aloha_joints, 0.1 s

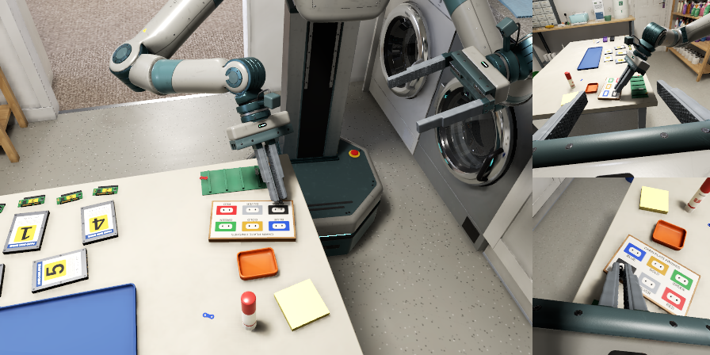R joints 36 51 -42 125 -139 75 36, 624 -250 44, 60 21 -77, 33 -94 0, 8. L joints 39 22 -19 112 -90 78 -29, 579 8 232, 7 -95 -31, -100 -9 4, 128. Torso joints 659. Camera 1232 -356 736, -69 9 -72, 12 99 1
[0.685, 0.378, -0.335, 1.949, -1.563, 1.353, -0.499, 1.00, 0.636, 0.888, -0.741, 2.176, -2.420, 1.315, 0.630, 0.07, 0.659]

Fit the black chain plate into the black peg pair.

[0.685, 0.378, -0.336, 1.948, -1.563, 1.354, -0.499, 1.00, 0.657, 0.953, -0.749, 2.089, -2.207, 1.137, 0.334, 0.06, 0.659]
